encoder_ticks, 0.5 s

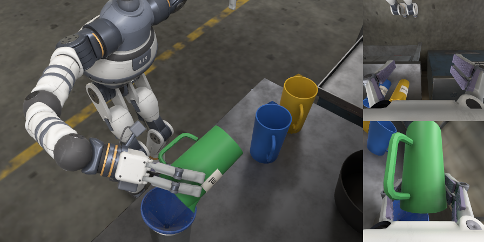R joints 125 56 99 48 -47 -62 84, 623 -378 215, 74 58 -32, 61 -39 69, 85. L joints 170 38 68 85 -45 -112 46, 342 220 231, 0 0 -100, 0 100 0, 120. Torso joints 400. Camera 867 -682 831, -44 50 -75, 76 65 -1
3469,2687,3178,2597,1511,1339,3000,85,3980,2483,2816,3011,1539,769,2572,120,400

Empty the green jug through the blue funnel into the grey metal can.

3526,2659,3125,2605,1430,1318,3015,76,3980,2483,2816,3011,1539,769,2571,120,400
